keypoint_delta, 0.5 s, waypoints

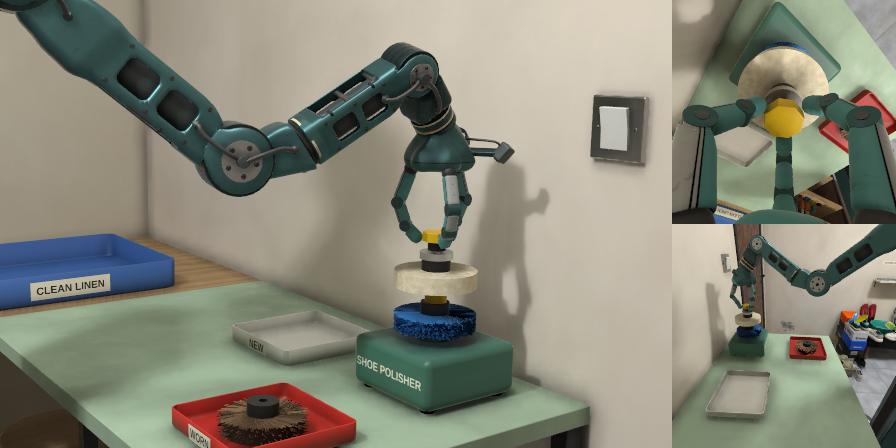R 148 246 1339, 0 100 0, -71 0 -71, 42, tips 0 -29 152, 26 15 152, -25 14 152. Base. Camera 479, 0 17 99, 100 -1 0

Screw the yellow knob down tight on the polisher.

R500500500443499525557499475t500495500i503502500m497502500 B500500500
